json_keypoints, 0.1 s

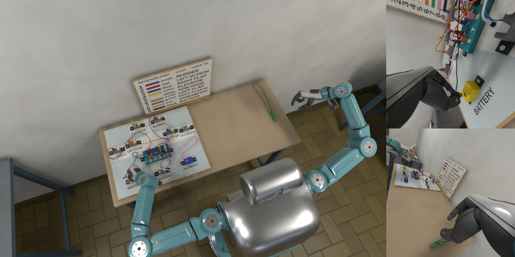R 474 -389 242, -4 31 -95, 75 64 18, 15, tips 15 26 124, 15 68 126, 7 44 74. L 444 557 74, -1 59 -81, -100 -4 -1, 4, tips 18 -33 124, 16 -60 126, 7 -45 65. Base. Camera 23 322 1356, 41 -12 -90, -33 -95 -2
{"right": {"points": [478.8, -426.1, 356.1, 461.3, -400.0, 239.0, 487.3, -378.0, 245.2], "thumb": [15.3, 26.2, 124.2], "index": [15.5, 67.8, 125.6], "middle": [6.5, 43.9, 74.2]}, "left": {"points": [445.9, 486.4, 171.7, 432.1, 556.2, 74.3, 456.3, 557.3, 74.6], "thumb": [17.8, -33.4, 124.1], "index": [15.5, -60.3, 125.5], "middle": [6.8, -44.9, 64.7]}, "base": [0.0, 0.0, 0.000]}

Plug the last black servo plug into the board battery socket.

{"right": {"points": [478.8, -426.1, 356.2, 461.3, -400.2, 239.0, 487.5, -377.8, 245.2], "thumb": [15.3, 25.4, 124.8], "index": [15.4, 68.0, 125.6], "middle": [6.5, 43.8, 74.2]}, "left": {"points": [445.8, 485.8, 169.8, 434.3, 556.5, 73.1, 454.3, 557.0, 73.1], "thumb": [17.8, -39.0, 122.8], "index": [16.5, -53.8, 123.8], "middle": [6.8, -45.0, 64.9]}}
